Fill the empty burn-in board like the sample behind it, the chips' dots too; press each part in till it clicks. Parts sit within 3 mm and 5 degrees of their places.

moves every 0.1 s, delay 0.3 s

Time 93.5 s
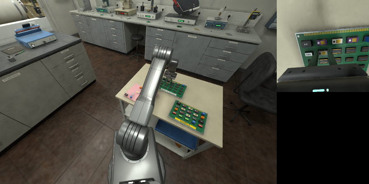C548 R578679441500600501585500447030e533570378

R499499499500500500507
R499498499
hold
hold
hold
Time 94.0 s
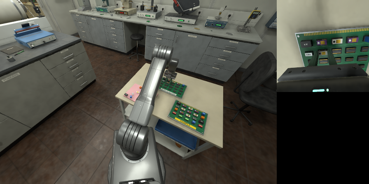C549 R577679440500600500585500447030e532569377

hold
hold
R499494499
R499489499
R497486498500501500500
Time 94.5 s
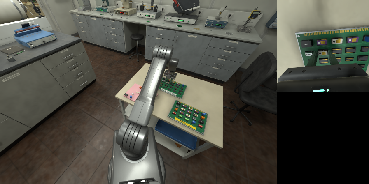C549 R577679440500600501585500447037e532568377

R494485497500503500488
R484487493500508500500
R473489488500513500500
R460492483500519500500
